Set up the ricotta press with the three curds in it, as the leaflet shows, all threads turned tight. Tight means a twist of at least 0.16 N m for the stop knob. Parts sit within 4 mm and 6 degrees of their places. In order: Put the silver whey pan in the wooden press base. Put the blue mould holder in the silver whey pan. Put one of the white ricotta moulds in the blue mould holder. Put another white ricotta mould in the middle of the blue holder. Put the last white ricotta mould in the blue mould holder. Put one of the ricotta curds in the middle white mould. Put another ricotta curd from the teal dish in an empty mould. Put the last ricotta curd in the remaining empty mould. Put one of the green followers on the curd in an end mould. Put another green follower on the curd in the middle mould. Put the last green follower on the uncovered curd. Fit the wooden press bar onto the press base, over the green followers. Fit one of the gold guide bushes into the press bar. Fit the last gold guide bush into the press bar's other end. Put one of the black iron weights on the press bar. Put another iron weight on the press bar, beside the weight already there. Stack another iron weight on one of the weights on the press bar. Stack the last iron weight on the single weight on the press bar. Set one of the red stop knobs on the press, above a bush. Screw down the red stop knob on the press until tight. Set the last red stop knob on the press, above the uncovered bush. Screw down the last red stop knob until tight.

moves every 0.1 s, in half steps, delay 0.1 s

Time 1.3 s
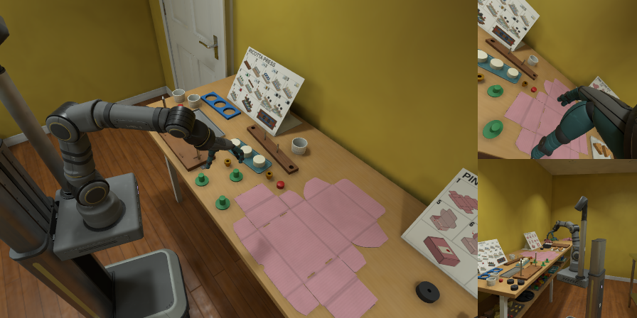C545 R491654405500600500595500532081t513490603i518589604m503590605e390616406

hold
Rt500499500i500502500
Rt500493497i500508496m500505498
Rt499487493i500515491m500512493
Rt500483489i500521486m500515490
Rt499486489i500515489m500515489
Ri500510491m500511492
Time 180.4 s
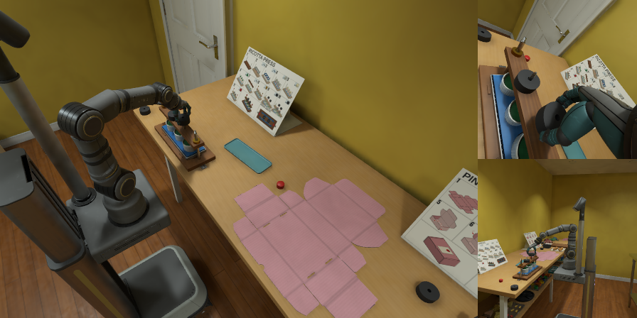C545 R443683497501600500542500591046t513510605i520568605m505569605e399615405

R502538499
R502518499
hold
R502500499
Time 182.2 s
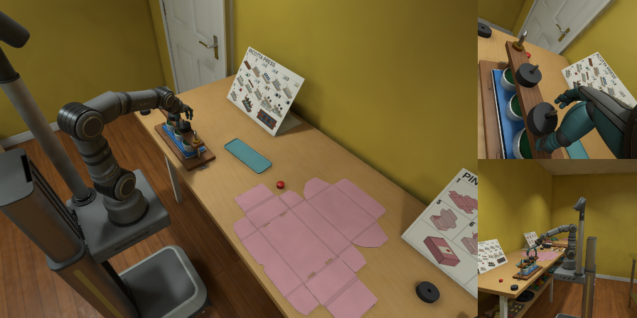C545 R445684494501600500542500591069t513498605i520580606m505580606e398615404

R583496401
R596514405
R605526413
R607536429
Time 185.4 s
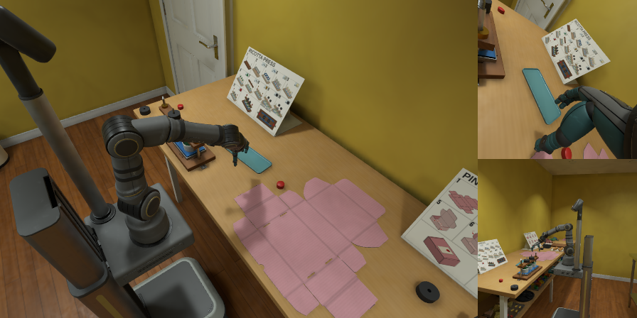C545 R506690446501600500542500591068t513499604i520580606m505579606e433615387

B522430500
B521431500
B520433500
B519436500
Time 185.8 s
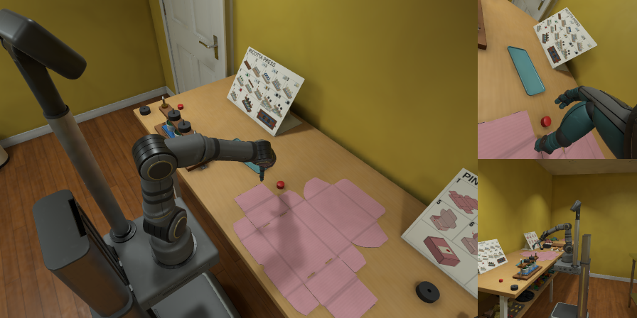C545 R530691427500600500542500591068t513499604i520580606m505579606e457615368

B518441500
B516448500
B513455500
B511463500
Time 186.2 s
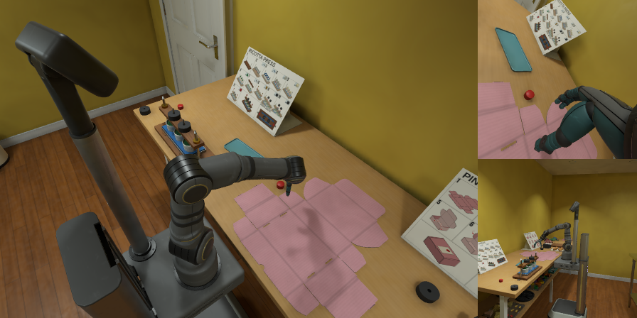C545 R550691411500600500542500591068t513499604i520580606m505579606e477615353

B508472500
B506483500
B503492500
hold
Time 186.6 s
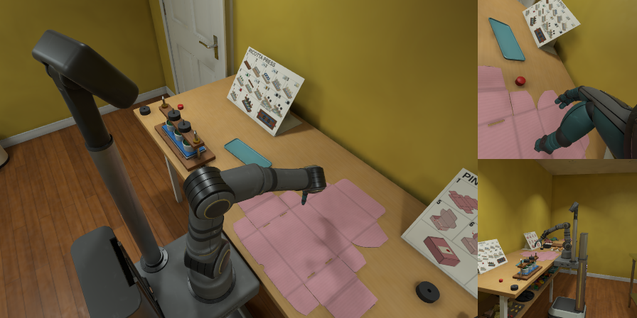C545 R560691403500600500542500591068t513499604i520580606m505579606e487615345

hold
hold
hold
R502480499500508500500
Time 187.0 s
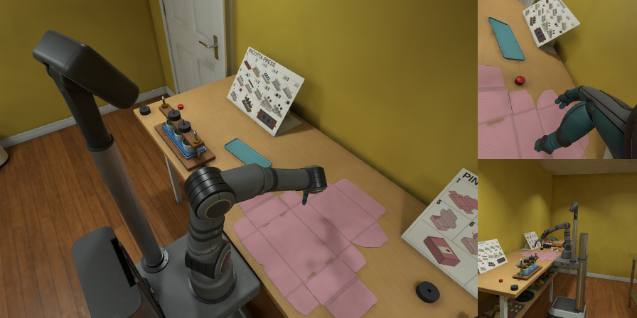C545 R560690403501600500542500591068t513499604i520580606m505579606e487615344

R502460499500514500500
R506446491500520500500
R510450480500524500500
R520464460500530500500
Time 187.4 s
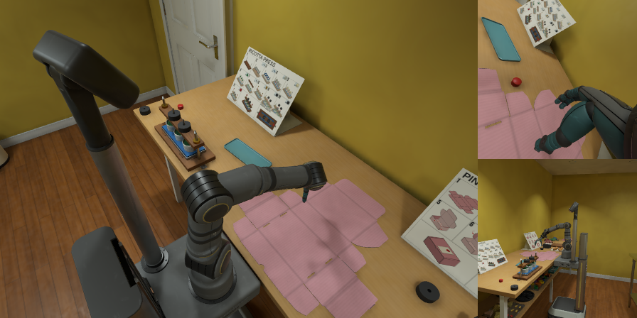C545 R560686403501600500547500588068t513499604i520580606m505579606e485615342

R532480443500536500500
R545496433500542500500
R555508430500546500500
R560516434500550500500
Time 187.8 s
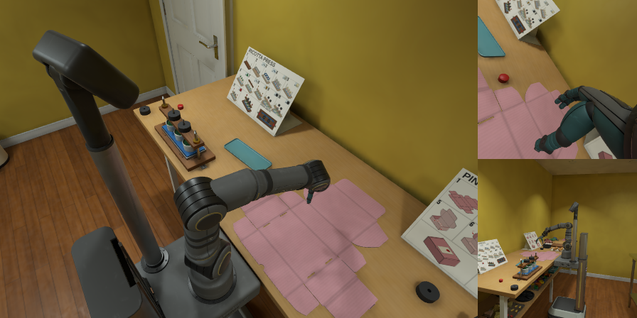C545 R564681395500600500563500578068t513499604i520580606m505579606e483615338

R563522437500550500500
R565524440500550500500
R566524442500550500500
R568524444500550500500
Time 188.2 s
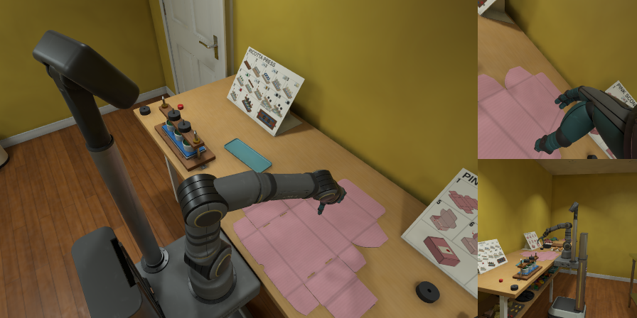C545 R574684385500600500582500557068t513499604i520580606m505579606e484615340

R570526444500550500500
R575528443500550500500
R582530440500550500500
R593532434499544498500
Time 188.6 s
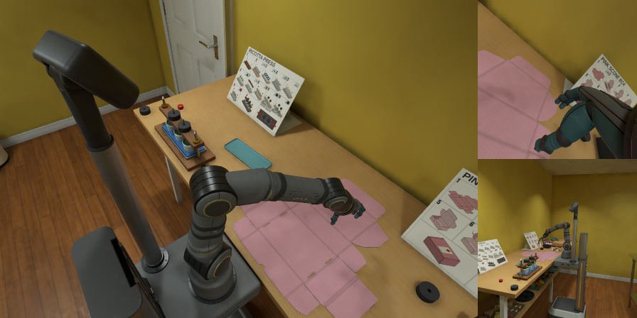C545 R585688376500600500595500532068t513499604i520580606m505579606e490615347

R603534427499536498500
R611538421499524498500
R615540417
R617540419
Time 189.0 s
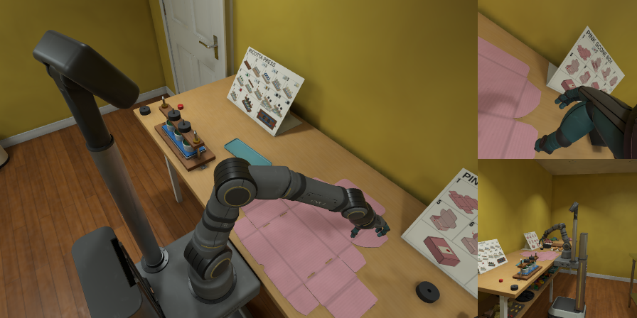C545 R601694364500600500599500510068t513499604i520580606m505579606e502619355

R618540418
R618540418
R618540418
R614540418
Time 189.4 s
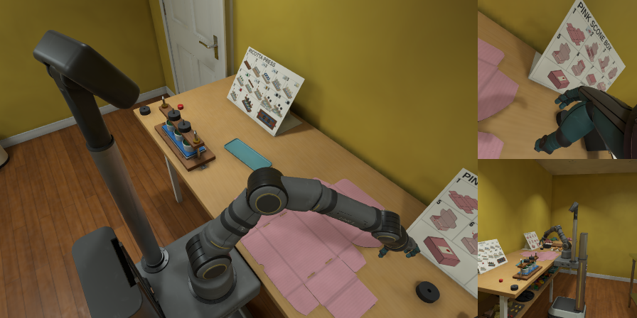C545 R620700351499600500600501508068t513499604i520580606m505579606e520629355

R609540422
R592542433
R570542447
R545542466
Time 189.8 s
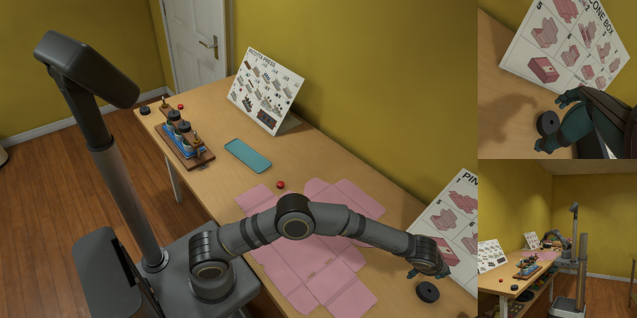C545 R637707338499600500600501508068t513499604i520580606m505579606e536645348

R524540482
R511530494
hold
hold
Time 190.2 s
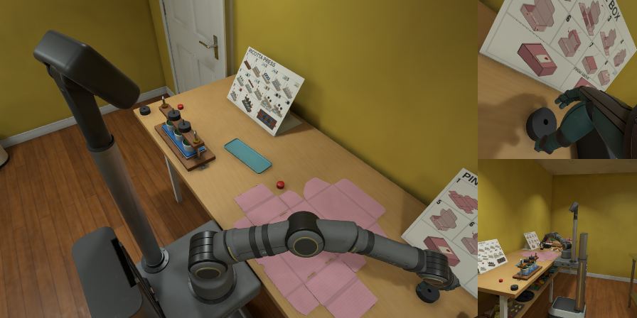C545 R643714334500600500600500508068t513499604i520580606m505579606e541655344

hold
hold
hold
R498512501
R500524500
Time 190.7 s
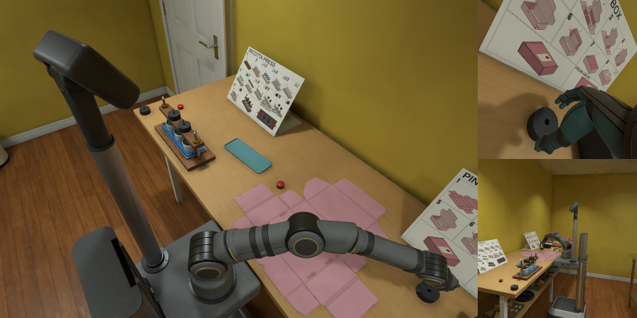C545 R643714334500600500600500509068t513499604i520580606m505579606e542655344

R500532500
R500532500
R500526500
R500520500
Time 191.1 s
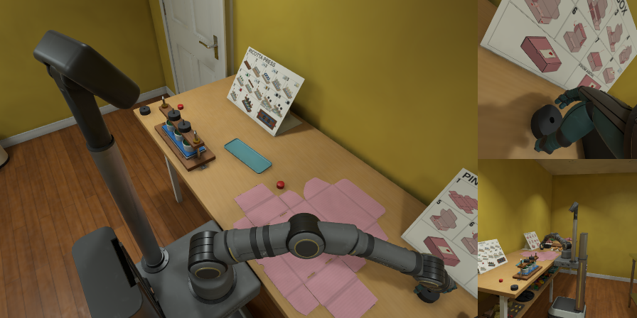C545 R643719334500600500600500509068t513499604i520580606m505579606e542656343

hold
hold
hold
hold
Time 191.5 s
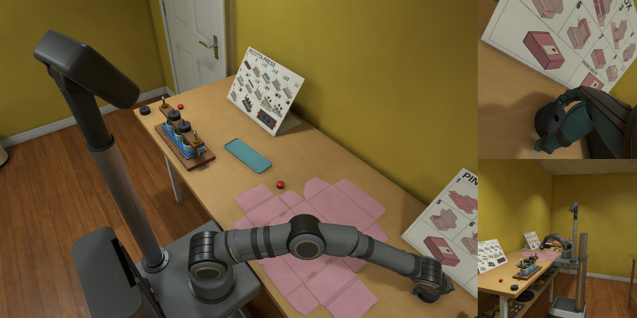C545 R643721334500600500600500509068t513499604i520580606m505579606e542657343

Rt500503500i500498500m500498500
Rt500509500i500492500m500492500
Rt500512500i500489500m500489500
Rt500512500i500489500m500488500
Rt500501500i500497500m500499499
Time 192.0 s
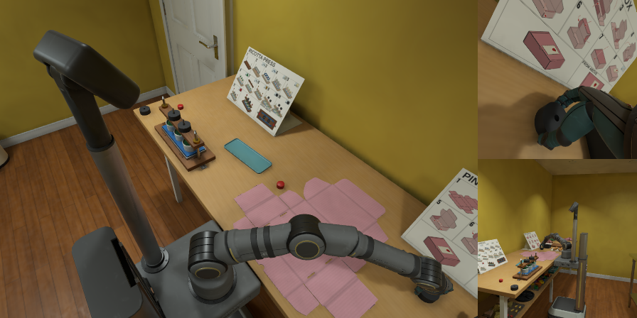C545 R643721334500600500600500509050t513508605i520571606m505571606e542657343

R500500500t500509500i500499500m500497499
Rt501522496i499492499m500491497
Rt502534492i499485498m500485496
Rm500485496
Rt503534490i499481497m500481495
hold
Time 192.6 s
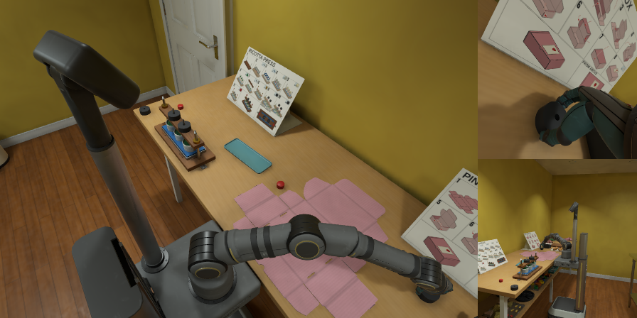C545 R643721334500600500600500509046t513511605i520570605m506569605e542657343

R498496501
R498494501
R498484501
R496474501
R483464501500500500500
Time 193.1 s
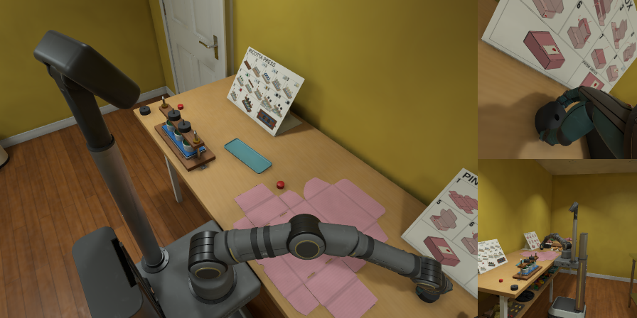C545 R643721334500600500600500509046t513511605i520569605m506569605e542657343

R467460503t503532491i498483497m499482496
R450462503
R438466504
R442476504t502531492m499483496
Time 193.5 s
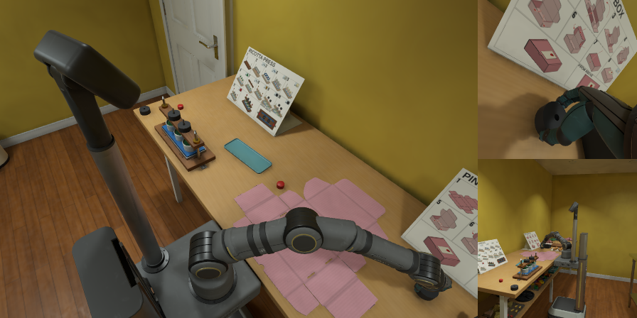C545 R639716334500600500600500509046t514511605i520569605m506569605e539649345

R455486504i499484498
R474494502t501530492m499484496
hold
R496496501
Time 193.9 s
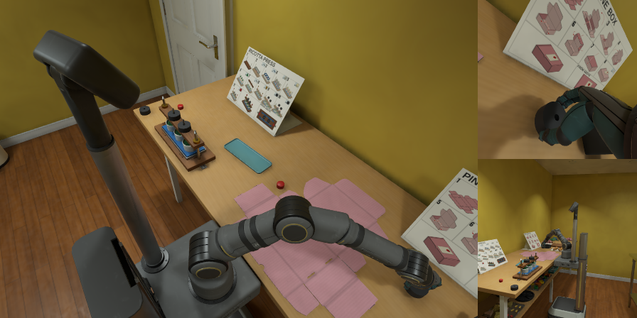C545 R631713334500600500600500509046t514511605i520569605m505569605e533640345

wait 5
R499496498
hold
hold
B500502500
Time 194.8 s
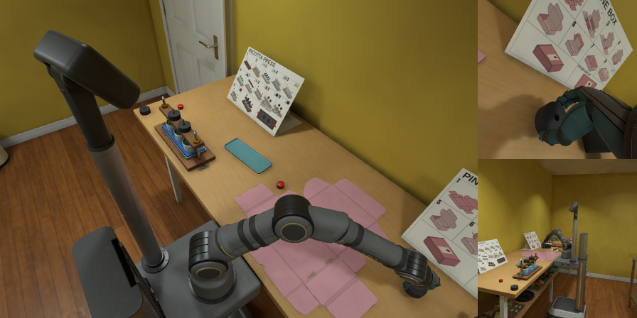C545 R631713334500600500600500509046t514511605i520569605m505569605e533640345

R500496500 B498507500
B496515500
B494524500
B493532500
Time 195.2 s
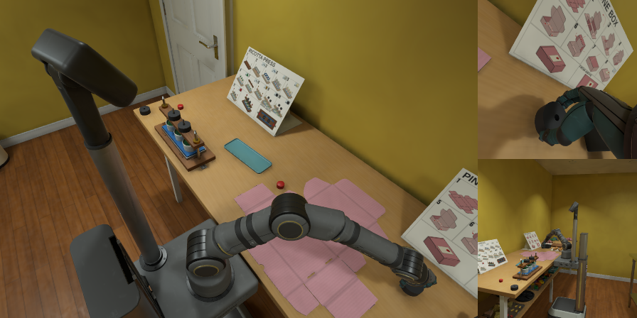C545 R628713337500600500600500509046t514511605i520569605m505569605e531640347

B491539500
B489546499
B488553499
B487559499
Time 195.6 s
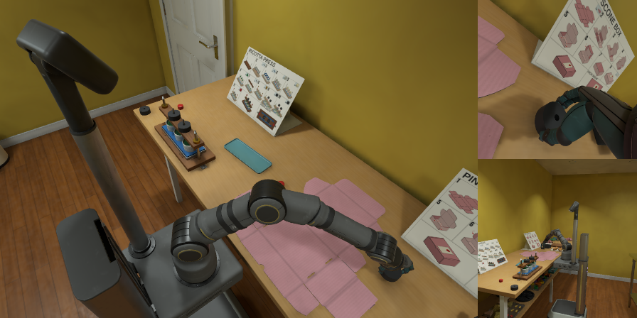C545 R615713348500600500600500508046t514511605i520569605m505569605e519640358

B485563500
B484567500
B484570500
B483572499
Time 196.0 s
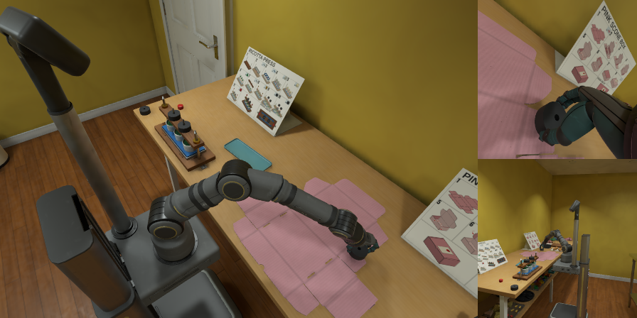C545 R595713366500600500600500508046t514511605i520569605m505569605e500640375

B483573499
B483574499
Rt500530492m500484496 B483573499
B483571499
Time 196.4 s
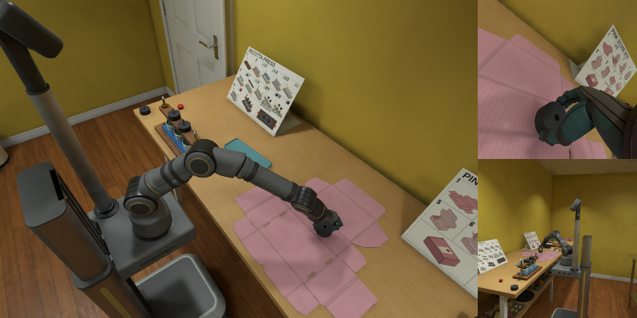C545 R572713387500600500600500508046t513511605i520569605m505569605e477640395

B484568500
B485564500
B486559500
B487554499
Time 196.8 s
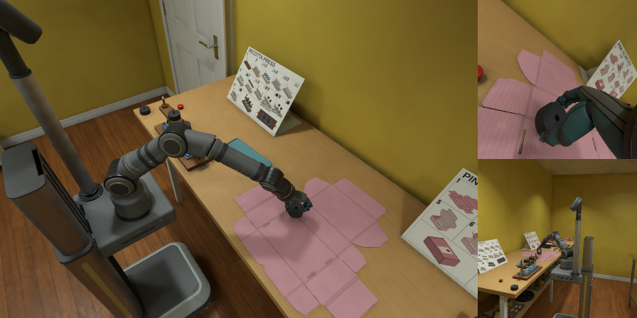C545 R551713405500600500600500508046t512511605i520569605m505569605e456640415

B489548499
B491541500
B492534500
B494526500
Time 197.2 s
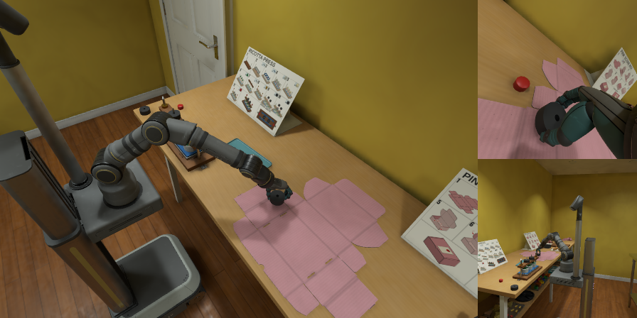C545 R537713418500600500600500508046t512511605i520569605m505569605e440640429

B496518500
B498509500
Rt503530493i499485498
hold
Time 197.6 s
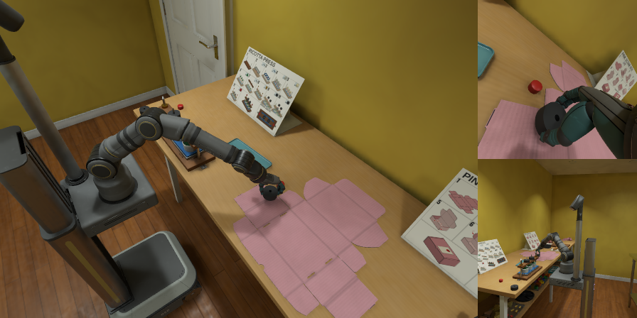C545 R532713423500600500600500508046t512511605i520569605m505569605e434640434

hold
hold
R498494501
R495484504
R490472510500496500500
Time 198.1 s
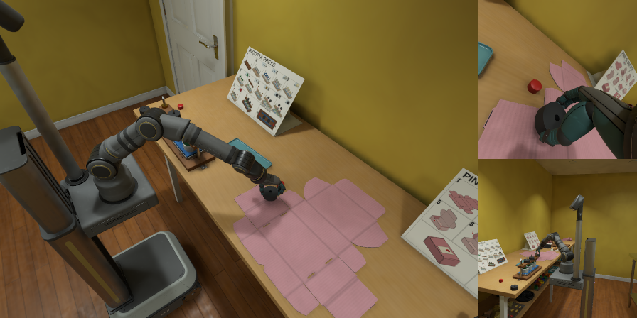C545 R532713422500600500600500508046t512510605i520569605m505569605e434640434

R472458526500492500500t503531492
R455448543500484500500
R435438563500476500500
R422430578500468500500t503532491i499484497
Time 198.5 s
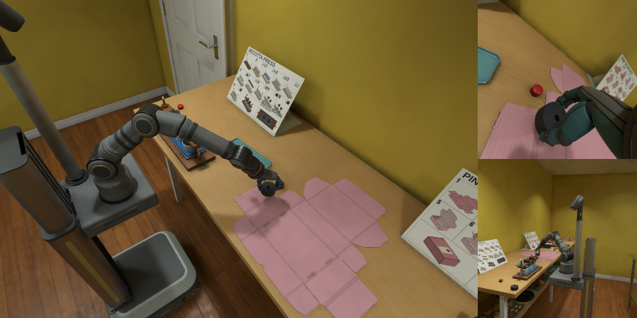C545 R529708426500600500599500512046t513511605i520569605m505569605e430636435

R410426587500464500500
R406426591500460500500
R403428593501456502500
R403432593501454502500
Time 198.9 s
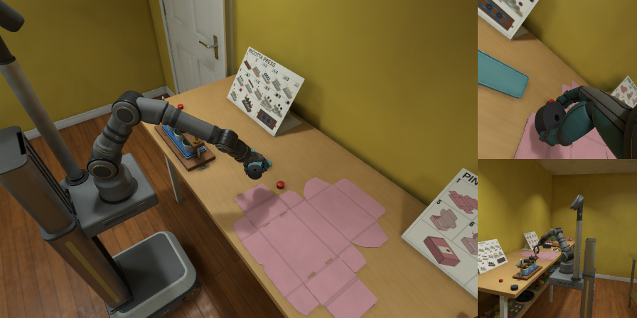C545 R515697439501600500595499530046t513511605i520569605m505569605e417625436

R403434593500452503500
R402436596498452501500
R401438594500450500500
R399442595500450500500
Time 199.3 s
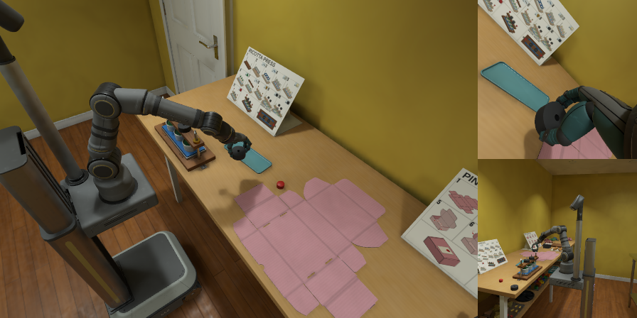C545 R500687454500600500585500553046t513511605i520569605m505569605e404618436

R395446594501450502500
R394450595501452502500
R391456594501452502500
R390462593500454500500
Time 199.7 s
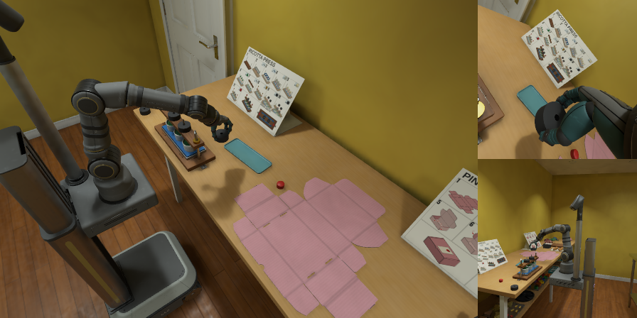C545 R483678469501600500567500574046t513511605i520569605m505569605e392615435

R387468590498456501500
R383472588498458501500
R382480583501462502500
R385490576501466502500
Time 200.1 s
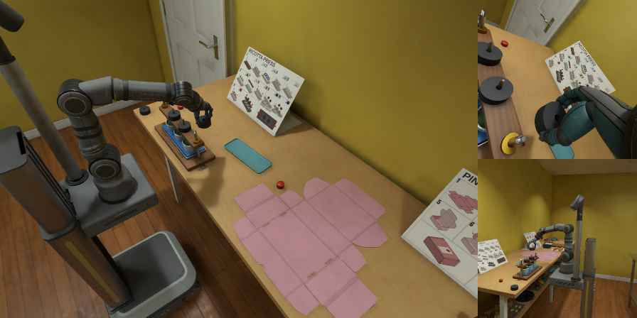C545 R465673484501600500547500588046t513511605i520569605m505569605e382615433

R399498563501474502500
R417504546
R445512530501492502500
R467518516
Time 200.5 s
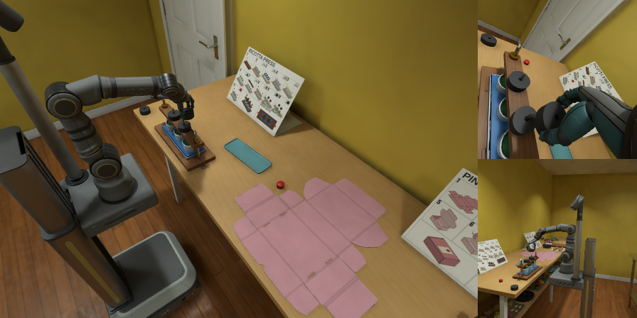C545 R447672495501600500532500595046t513511605i520569605m505569605e375615430

R486516505
hold
hold
hold
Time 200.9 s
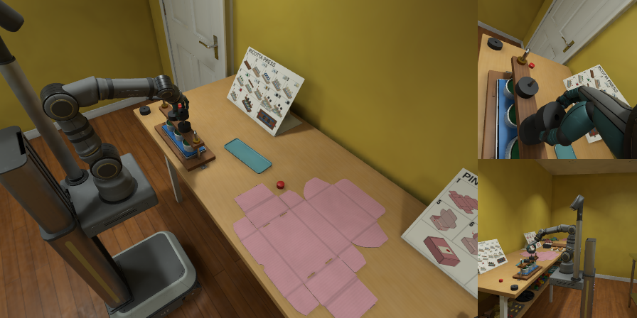C545 R443675497500600500531500595046t513511605i520569605m505569605e373616430

hold
hold
hold
R503498500
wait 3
R502506499499500498500
R502518496499500496500
